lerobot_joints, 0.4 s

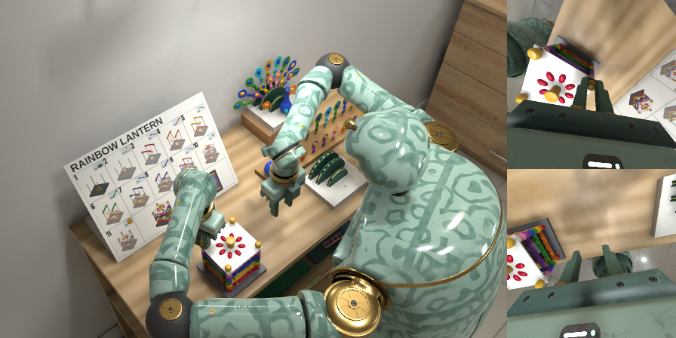R joints 114 20 -95 121 -114 101 -94, 383 -35 131, 0 0 -100, -30 -96 0, 40. L joints 108 39 -90 108 130 -112 18, 497 159 136, 0 1 -100, 100 5 0, 15. Torso joints 218. Base. Camera 55 659 1166, 33 -56 -76, -86 -51 0
{"right_j1.pos": 114.1, "right_j2.pos": 20.4, "right_j3.pos": -95.2, "right_j4.pos": 121.2, "right_j5.pos": -113.6, "right_j6.pos": 100.6, "right_j7.pos": -94.0, "right_grip.pos": 36, "left_j1.pos": 108.3, "left_j2.pos": 39.1, "left_j3.pos": -90.4, "left_j4.pos": 107.8, "left_j5.pos": 130.5, "left_j6.pos": -111.8, "left_j7.pos": 18.1, "left_grip.pos": 13, "t1.pos": 218.1, "forward.pos": 0.0, "left.pos": 0.0, "turn_left.pos": 0.0}

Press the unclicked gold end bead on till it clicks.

{"right_j1.pos": 114.1, "right_j2.pos": 20.5, "right_j3.pos": -95.2, "right_j4.pos": 121.2, "right_j5.pos": -113.6, "right_j6.pos": 100.6, "right_j7.pos": -93.9, "right_grip.pos": 36, "left_j1.pos": 108.1, "left_j2.pos": 39.0, "left_j3.pos": -90.4, "left_j4.pos": 107.7, "left_j5.pos": 130.5, "left_j6.pos": -111.7, "left_j7.pos": 18.0, "left_grip.pos": 23, "t1.pos": 218.1, "forward.pos": 0.0, "left.pos": 0.1, "turn_left.pos": 0.0}
